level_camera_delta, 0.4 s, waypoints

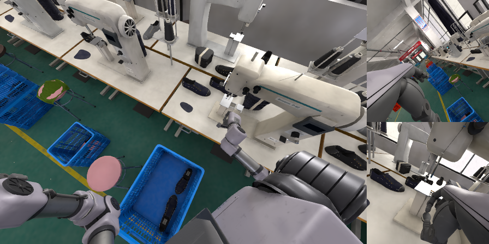R 266 724 295, -11 96 25, 50 -16 85, 8, tips 15 29 109, 22 59 110, 5 45 62, -12 43 56, -28 40 51. L -495 350 5, -42 89 21, 73 46 -51, 96, tips 15 12 123, 26 -105 124, 5 -106 125, -16 -106 122, -40 -102 103. Base. Head -35 69. Camera 925, 0 93 36, 100 0 0

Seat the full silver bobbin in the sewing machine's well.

R554506569488513503492t501508497i499492495m500500500r500500500l500500500 L500500500 B500500500
